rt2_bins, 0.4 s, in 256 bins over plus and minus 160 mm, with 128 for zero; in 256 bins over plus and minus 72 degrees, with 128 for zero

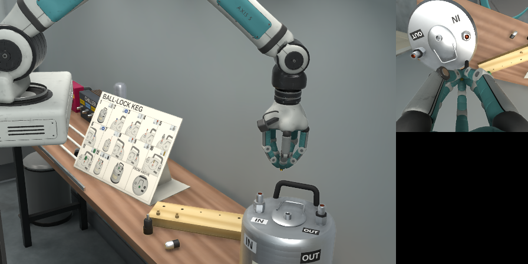R 653 -91 341, 0 1 -100, 23 97 0, 5, tips 0 -10 146, 9 -3 146, 6 8 146, -6 9 146, -10 -3 146. Base. Camera 252 -1190 859, 17 92 -36, 99 -17 2

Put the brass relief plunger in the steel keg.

0 131 84 139 128 128 150 255 128 128 128 128 128 128 128 128 128 128 128 128 128 128 128 128 128 128
